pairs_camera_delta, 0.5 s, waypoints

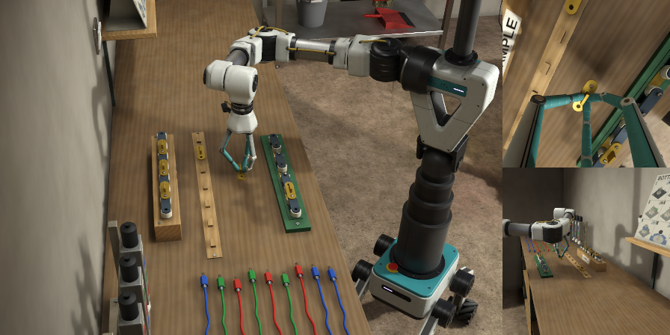R -27 3 1831, -1 79 61, 99 -7 12, 1, tips 0 -10 198, 4 4 198, -4 3 198. Base. Camera 1185, 0 -79 -61

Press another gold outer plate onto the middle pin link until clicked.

position x=+121 y=-19 z=+8 rotation rx=+0.0 ry=+0.8 rz=+0.0 grip=+8 thumb thumb_x=+0 thumb_y=+14 thumb_z=-5 index index_x=-17 index_y=-11 index_z=-9 middle middle_x=+17 middle_y=-12 middle_z=-8
